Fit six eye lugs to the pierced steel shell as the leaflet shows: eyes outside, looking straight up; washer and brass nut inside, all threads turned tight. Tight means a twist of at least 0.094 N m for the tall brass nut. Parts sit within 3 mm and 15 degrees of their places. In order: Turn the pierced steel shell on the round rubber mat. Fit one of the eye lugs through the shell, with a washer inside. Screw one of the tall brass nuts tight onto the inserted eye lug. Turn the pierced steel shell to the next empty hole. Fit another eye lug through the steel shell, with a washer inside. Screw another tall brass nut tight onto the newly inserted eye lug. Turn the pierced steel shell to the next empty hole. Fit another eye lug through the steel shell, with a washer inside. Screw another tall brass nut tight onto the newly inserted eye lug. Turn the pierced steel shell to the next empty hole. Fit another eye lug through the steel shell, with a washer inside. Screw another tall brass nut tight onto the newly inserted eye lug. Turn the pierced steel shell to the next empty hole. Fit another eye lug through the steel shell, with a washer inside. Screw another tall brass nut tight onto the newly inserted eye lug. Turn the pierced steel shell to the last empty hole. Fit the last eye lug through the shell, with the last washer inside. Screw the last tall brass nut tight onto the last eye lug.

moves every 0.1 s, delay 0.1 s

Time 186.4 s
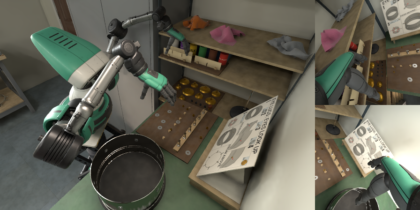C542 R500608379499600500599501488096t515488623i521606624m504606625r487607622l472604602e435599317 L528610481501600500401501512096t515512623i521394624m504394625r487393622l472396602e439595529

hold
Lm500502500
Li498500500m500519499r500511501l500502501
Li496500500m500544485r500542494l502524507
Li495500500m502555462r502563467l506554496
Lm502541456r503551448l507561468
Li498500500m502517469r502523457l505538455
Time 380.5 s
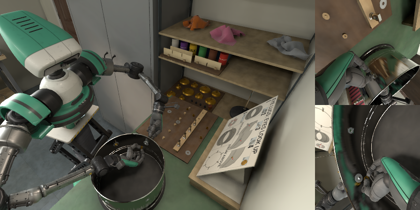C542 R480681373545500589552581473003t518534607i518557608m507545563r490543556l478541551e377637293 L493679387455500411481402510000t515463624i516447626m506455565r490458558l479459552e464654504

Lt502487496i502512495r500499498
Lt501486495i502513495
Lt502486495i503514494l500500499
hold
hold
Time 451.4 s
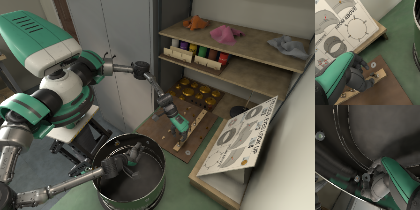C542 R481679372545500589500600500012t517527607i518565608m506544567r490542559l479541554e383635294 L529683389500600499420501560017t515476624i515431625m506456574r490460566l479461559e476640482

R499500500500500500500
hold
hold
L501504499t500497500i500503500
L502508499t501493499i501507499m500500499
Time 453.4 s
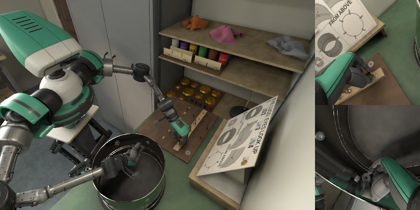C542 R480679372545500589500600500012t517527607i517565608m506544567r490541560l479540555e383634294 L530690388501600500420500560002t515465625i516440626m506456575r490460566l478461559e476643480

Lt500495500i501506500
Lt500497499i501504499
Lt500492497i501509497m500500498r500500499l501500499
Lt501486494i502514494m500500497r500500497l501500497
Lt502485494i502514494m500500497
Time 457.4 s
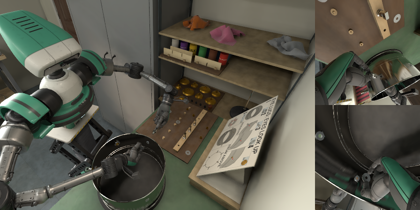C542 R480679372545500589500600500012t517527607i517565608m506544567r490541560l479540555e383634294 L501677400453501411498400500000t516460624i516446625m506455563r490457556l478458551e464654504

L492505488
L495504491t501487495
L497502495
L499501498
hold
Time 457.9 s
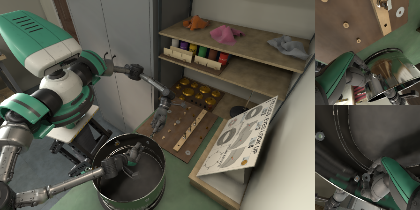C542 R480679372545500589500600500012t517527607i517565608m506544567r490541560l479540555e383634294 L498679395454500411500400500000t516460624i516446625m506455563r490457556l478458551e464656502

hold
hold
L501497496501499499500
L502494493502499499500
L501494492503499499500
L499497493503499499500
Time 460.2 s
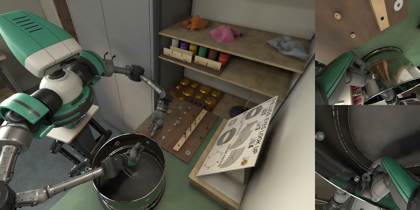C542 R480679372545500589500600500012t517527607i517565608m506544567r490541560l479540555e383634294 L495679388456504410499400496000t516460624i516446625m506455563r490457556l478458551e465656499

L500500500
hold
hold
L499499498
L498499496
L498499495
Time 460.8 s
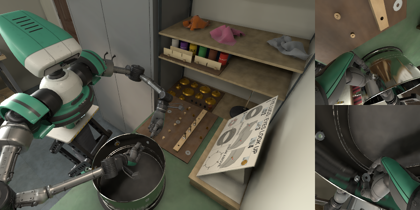C542 R480679372545500589500600500012t517527607i517565608m506544567r490541560l479540555e383634294 L495679388456505410498400496000t516460624i516446625m506455563r490457556l478458551e465656499

L498499496
hold
hold
hold
hold
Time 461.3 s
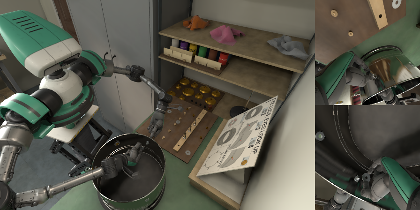C542 R480679372545500589500600500012t517527607i517565608m506544567r490541560l479540555e383634294 L495679386456505410498400496000t516460624i516446625m506455563r490457556l478458551e466656498

hold
hold
R506498502500501499500
R511497504500502499500
R513496505501503500500 L500500500
R512497504501503500500
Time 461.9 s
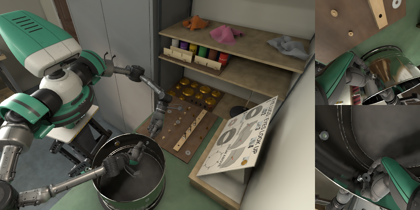C542 R483678373547500588500600500012t517527607i517565608m506544567r490541560l479540555e385635295 L495679386456505410498400496000t516460624i516446625m506455563r490457556l478458551e466656498

R508499504
R503501505
R500502505
R500502504
R500501503
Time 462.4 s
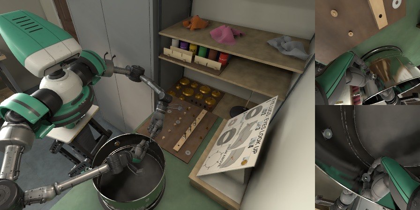C542 R486679376549499587500600501012t517527607i517565608m506544567r490541560l479540555e389635295 L495679386456505410498400496000t516460624i516446625m506455563r490457556l478458551e466656498

R500501503
R500501503 Lt503487495
R500501503
R500501503
hold
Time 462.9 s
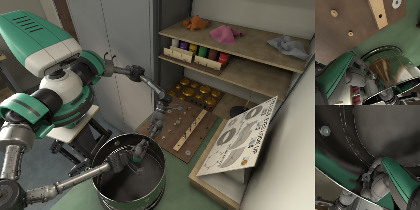C542 R486679377549499587500600501012t517527607i517565608m506544567r490541560l479540555e390635296 L495679386456505410498400496000t516461624i516446625m506455563r490457556l478458551e466656498

R501500502
R502499503
hold
hold
hold
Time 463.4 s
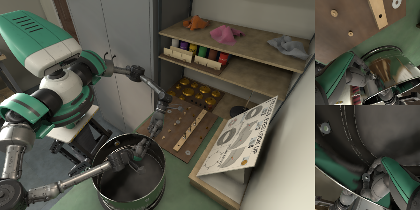C542 R487679378549499587500600501012t517527607i518565608m506544567r490541560l479540555e391635296 L495679386456505410498400496000t516461624i516446625m506455563r490457556l478458551e466656498

R501499502e503496500
R502499505 Le502497501
R502500504
hold
Rt500502499
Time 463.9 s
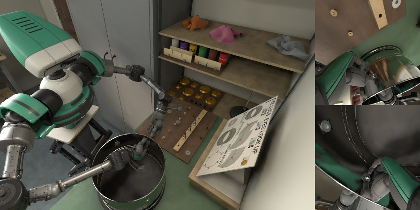C542 R488679379549499587500600501012t517527607i518565608m506544567r490541560l479540555e392634296 L494679386456505410498400496000t516461624i516446625m506455563r490457556l478458551e466656498

Ri501496499r500501499l500501499
Ri501497499m500500499 Lt502490497i502510497
Rt500501500i500499500m500500499r500500499l501500500 Lt501497499i501503499
Rt500499500i500501500m500500501r500499501l500499501 Lt500501500i500499500
Rt500498500m500500501 Lt500501500
Rt500497500i500502500 Lt500501500i499498500
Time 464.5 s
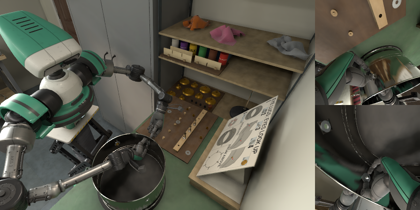C542 R487679379549499587500600501012t517527607i518565608m506544567r490541560l479540554e392634296 L495679386456505410498400496000t516462624i517445625m506455563r490457556l478458551e466656498

Rt499496500i499504500 Lt500502500i499498500
Rt499494501i499506500 Lt500506500i499494500m500500502r500501501l500501501
Ri499506500 Lt500511500i499487499m500499504r500501502
Rt500496501 Lt499511500i499488500m500501506r500502506l501502505
Ri499503501 Li499493500m500501503r500501504l501501504
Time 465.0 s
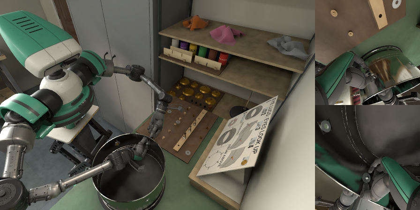C542 R488679379549499587500600501020t516522606i517570607m506544567r490541560l478540555e392634296 L495679386456505410498400496007t516468624i515438625m507455565r490458557l478459552e466656498

Rt500498500 Li500498500m500502505l501502504
Rt500501500i500500501m500500507r500499506l501499505 Lr500500502l501501503
Rt500504499i500497499m500500505r500500504l501500503 Lm500501504
Rt501507499i501495499m500501500r500501500l501501500 Lr500500502l500500502
Ri501495499m500500497r500500497l501500497 Lm500500502r500500502
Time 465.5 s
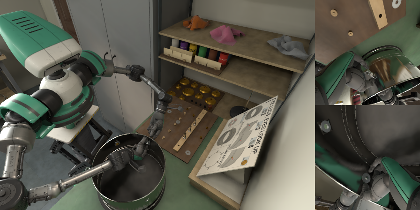C542 R488679379549499587500600501021t516522606i517571607m506543572r490540565l479539558e392634296 L495679386456505410498400496017t515476624i515431625m507457572r490459562l479462557e466656498

Rm500500497r500500497l501500498 L501500502r500500502l500500501
Rt500496501i499504501m500500504r500500502l500500502 L502500505r500500502l500499501
R499500498t499494501m500500505r500500502l500499503 L504499509500501500500r500500502
R498499495t499494501l500500502 L505497512500502499500
R496499490r499500502l500500502 L505494517499504495500
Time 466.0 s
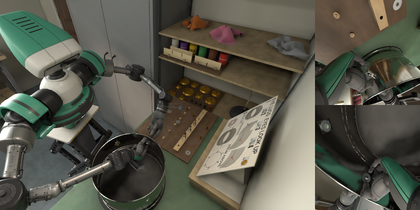C542 R487679379549499587500600501018t517523606i517570607m506544573r491541564l479539558e392634296 L495679388456505410498400496017t515476624i515431625m507457574r490459565l479461559e466655499

R495498486t500501500 L503490520499508492500
R493497483499499499500r500500502 L501485523499512488500
R493495480497498498500 L498480524499515484500
R494492481495494496500 L496477525499518481500
R496488484492491495500 L494474525499520480500
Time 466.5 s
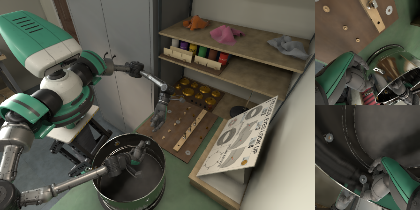C542 R485678371548500588502600499020t516522606i517572607m506544574r490540566l479539560e386634295 L496673399443512418480402499017t515476624i515431625m507457574r490459566l479461559e465651505

R498484489489488493500 L493473525499521479500
R499481492486485490500 L493473525499521479500
R500479495485482489500 L492474525499521479500
R501477496483481488500 L492473525499520479500
R501476497483480488500 L491473525499520479500
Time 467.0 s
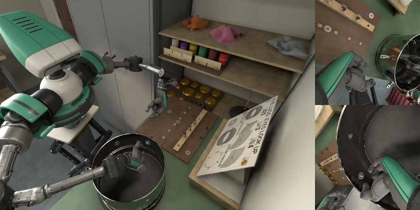C542 R483670366527514595519596481020t516522606i517572607m506544574r490540566l479539560e385631294 L492660413427537442447416514017t515476624i515431625m507457574r490459566l479461559e464644510

R501477497483480488500 L491472525499521479500
R502478498483480488500e512486503 L491473525499521479500
R503479497483481488500 L491473525499521479500e492484514
R504482494483481488500 L490473525499521480500
R505485492483481488500 L490473525499521480500
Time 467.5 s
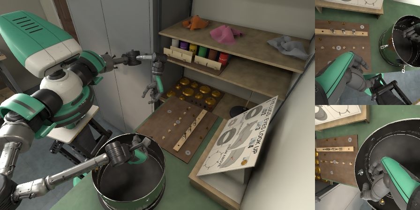C542 R483660364499540592549580465020t516522606i517572607m506544574r490540566l479539560e391625296 L487647427430564468428441538017t515476624i515431625m507457574r490459566l479461559e460637517

R508489490483480488500 L489474525499521479500
R510493488483480487500 L489474525498521479500
R511495486483481487500 L489474526499520480500
R511497486483481487500 L489475525499519481500
R511497486483481488500 L490478521499517483500
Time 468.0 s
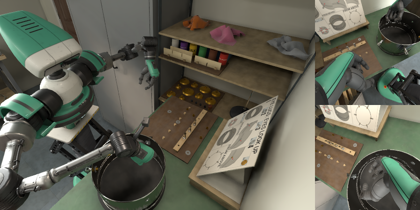C542 R486656358482568572577555467020t516522606i517572607m506544574r490540566l479539560e397621298 L482635441452587489431470565017t515476624i515431625m507457574r490459566l479461559e454630525

R511498486483481487500 L492482517499514486500
R511498485483481487500 L495488513500511490500
R511499485483481487500 L497492509500507494500
R511499485483481487500e501495501 L498496504
R510499485483481487500 L499498501500501499500
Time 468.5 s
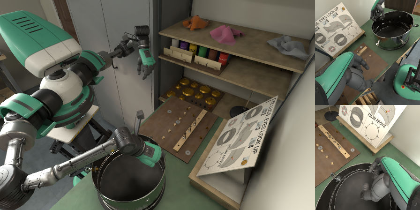C542 R492656349481589541595527485020t516522606i517572607m506544574r490540566l479539560e400620299 L479627450472596497442485580017t515476624i515431625m507457574r490459566l479461559e447627530

R509498486483481487500
R508500486484482488500
R508499488486485490500
R507500490489488492500
R504500494492491494500
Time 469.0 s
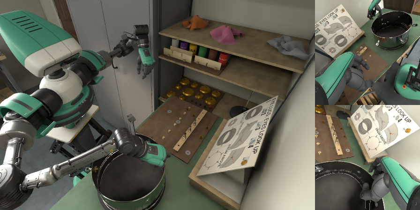C542 R498656340494599509599505513020t516522606i517572607m506544574r490540566l479539560e399619299 L479626450473596498443486581017t515476624i515431625m507457574r490459566l479461559e446626531

R502500495494494496500 L500500500
R501500498497497498500
R500500499
hold
hold
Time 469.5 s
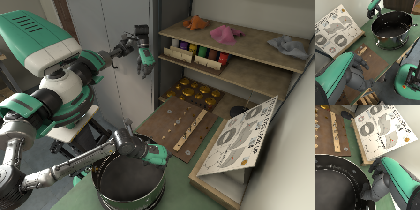C542 R499656338500600500597500522020t516522606i517572607m506544574r490540566l479539560e399619299 L479626450473596498443486581017t515476624i515431625m507457574r490459566l479461559e446626531

B500501504
B498503517
B495507535
B493510551
B492512561
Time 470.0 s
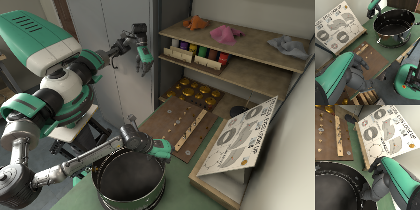C542 R504657347500600500596500529020t516522606i517572607m506544574r490540566l479539560e404619301 L476626458473596496437485577017t515476624i515431625m507457574r490459566l479461559e440626535

B492512565
B492511563
B493510554
R500500497 B495507540
B497504522
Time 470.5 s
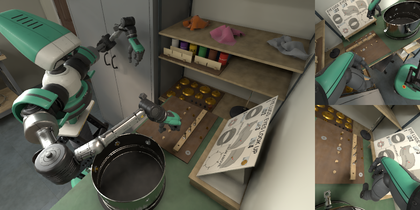C542 R514656382500600500588500548020t516522606i517572607m506544574r490540566l479539560e427619315 L463626484475596490423486562017t515476624i515431625m507457574r490459566l479461559e412626552

B500503513
B504507521
B507512538
B509516552
B510519561
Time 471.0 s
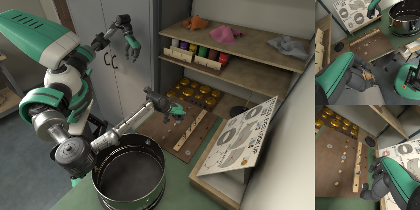C542 R519656398500600500582500557020t516522606i517572607m506544574r490540566l479539560e438619324 L459626495476596488417486554017t515476624i515431625m507457574r490459566l479461559e401626558

B510521566
B510520563
B509516554
B506512539
B503506521
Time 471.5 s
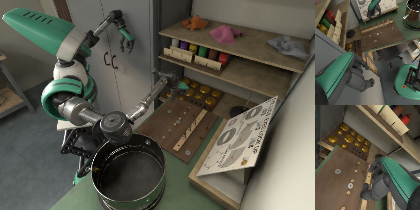C542 R527656440500600499568500573020t516522606i517572607m506544574r490540566l479539560e464619349 L448627522479596483407486535017t515476624i515431625m507457574r490459566l479461559e377626569

hold
hold
hold
hold
hold
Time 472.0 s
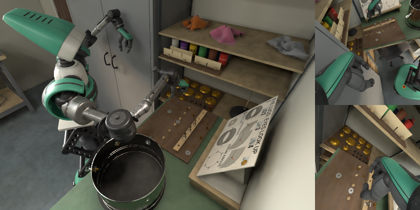C542 R527656443500600500567500574020t516522606i517572607m506544574r490540566l479539560e468619354 L446626523479596483407486533017t515476624i515431625m507457574r490459566l479461559e373626571

hold
hold
hold
R504503500
R510507501
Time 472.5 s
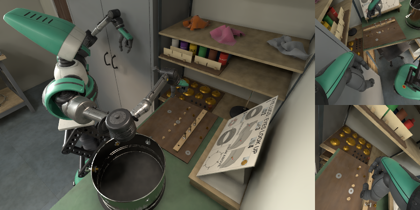C542 R528656444500600500567500574020t516522606i517572607m506544574r490540566l479539560e468619354 L446626523479596483407486533017t515476624i515431625m507457574r490459566l479461559e373626571

R518513503500499500500
R525518505
R533525505500499500500
R538529505
R540532505500499500500
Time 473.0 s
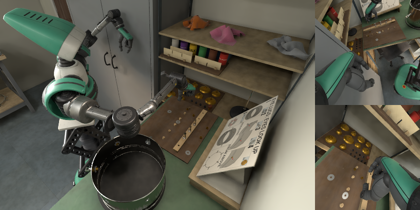C542 R540665446499600500566501575020t516522606i517572607m506544574r490540566l479539560e471623360 L446626524479596483407486533017t515476624i515431625m507457574r490459566l479461559e373626571

R539534506500499499500
R534536505500499499500
R527536504e507515529
R519535503e503514522
R512534502e502514517
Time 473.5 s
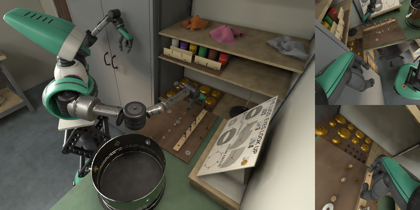C542 R557683448499600500565501576020t516522606i517572607m506544574r490540566l479539560e477631376 L446626524479596483407486533017t515476624i515431625m507457574r490459566l479461559e373626571

R506531501500499499500e500514511
R502525500
R500517499
R500511500
R500505500
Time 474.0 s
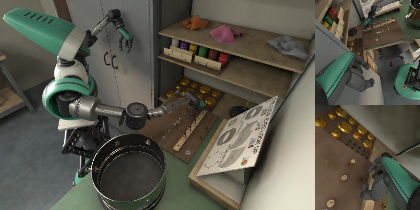C542 R560696449500600500564500577020t516522606i517572607m506544574r490540566l479539560e477637382 L446626524479596483407486533017t515476624i515431625m507457574r490459566l479461559e373626571

hold
hold
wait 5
R500503501500501500500t501504500i501496500
R501507501t500502500i500498500m500500499r500500499l500500499
R501512501500502500500t500501500m500499500r499500500l500499500
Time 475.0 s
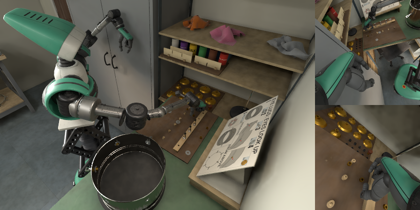C542 R560698449500600500564500576019t517523606i517571607m506544574r490540566l479539560e477638382 L446626523479596483407486533017t515476624i515431625m507457574r490459566l479461559e373626571

R501514501i500499500m500499500l501500500
R501514501t500502499i500497499m500500499r500500499l500500499
R500511500t500501500i500500501m500501500r501500500l500501500
R500507500t500502500i500498500m500501500
R500504500i500500501m500500501r500500501l500500501
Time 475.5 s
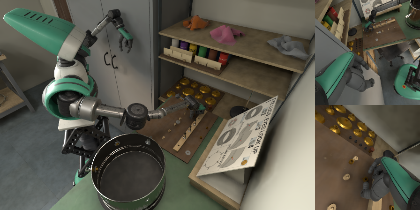C542 R560704449500600500566500575015t517526606i517568607m506543573r490540565l479539559e477641385 L446626524479596483407486533017t515476624i515431625m507457574r490459566l479461559e373626571

R500502500i500498499
Ri500500501
Ri500500501
Ri500501500
Rt501502500i501497499
Rt501505500i501494499
hold
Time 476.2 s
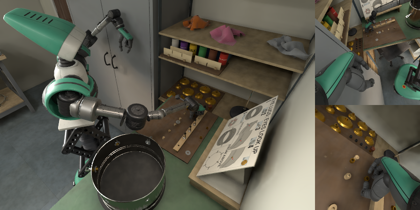C542 R560706449500600500566500575013t517527606i517567608m506543574r490540566l478539560e476642385 L446626523479596483407486533017t515476624i515431625m507457574r490459566l479461559e373626571

Ri500495500
Ri500496500
Rt500501500i500496500
Rt500502500i501495500
Rt500503500i501495500
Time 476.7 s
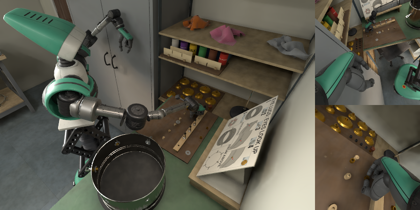C542 R560706449500600500566500575004t518532606i518559608m506543574r490540566l478539560e476642385 L446626523479596483407486533017t515476624i515431625m507457574r490459566l479461559e373626571

Rt500500499i500499500
Rt500502498i500498498m500500499r500500499l501500499
Rt501504497i501496497m500500497r500500497l501500497
Rt501506498i501495497
Rm500500497r500500497l501500497
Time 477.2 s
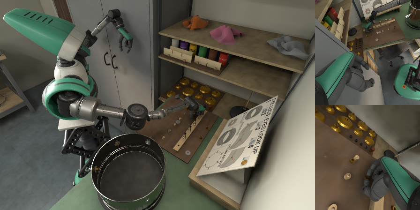C542 R560706449500600500566500575002t518534606i519558608m506543573r490540565l479539559e477642385 L446626524479596483407486533017t515476624i515431625m507457574r490459566l479461559e373626571

Ri501493497m500500497r500500497l501500497
Rt500506498m500500497r500500497
Rm500500497r500500497l500500498
Rm500500497r500500497l500500498
hold
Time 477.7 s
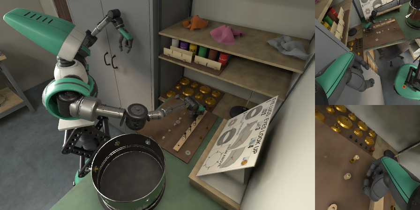C542 R560705449500600500566500575002t518534606i519557608m506543568r490540560l479539554e477642385 L446626524479596483407486533017t515476624i515431625m507457574r490459566l479461559e373626571

R500500500m500500497r500501498l500501498
R500499500
R500498500
Rm500501498r499501499l500501499
R500497500
